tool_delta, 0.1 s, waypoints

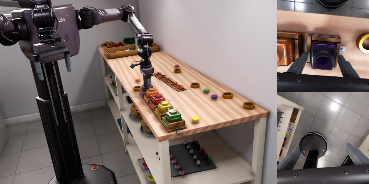R -354 278 1001, 0 100 0, -70 0 -71, 110. L 1 569 1551, 0 100 0, -26 0 97, 73. Base. Camera 639, -4 36 93, 100 10 0

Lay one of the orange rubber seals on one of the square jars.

R500500500500500500500 L495509447500500499492 B500500500
